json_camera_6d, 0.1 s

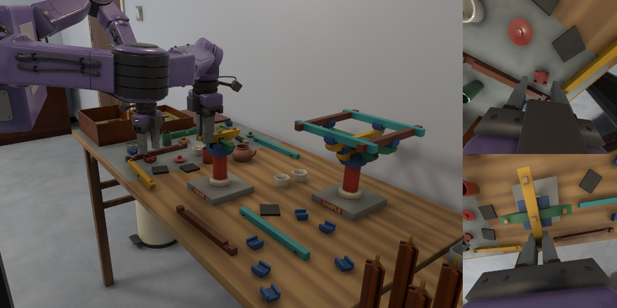R -69 -44 1035, -2 93 36, 58 30 -76, 15. L -274 -20 1304, 0 93 36, -51 31 -80, 49. Base. Camera 1304, 0 -93 -36
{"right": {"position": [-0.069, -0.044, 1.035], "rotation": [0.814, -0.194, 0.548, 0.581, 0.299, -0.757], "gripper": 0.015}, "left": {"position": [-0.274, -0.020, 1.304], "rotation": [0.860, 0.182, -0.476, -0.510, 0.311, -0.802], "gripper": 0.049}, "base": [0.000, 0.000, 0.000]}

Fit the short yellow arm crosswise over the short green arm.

{"right": {"position": [-0.069, -0.038, 1.038], "rotation": [0.814, -0.195, 0.547, 0.580, 0.299, -0.757], "gripper": 0.008}, "left": {"position": [-0.274, -0.020, 1.304], "rotation": [0.860, 0.182, -0.476, -0.510, 0.311, -0.802], "gripper": 0.049}, "base": [0.000, 0.000, 0.000]}
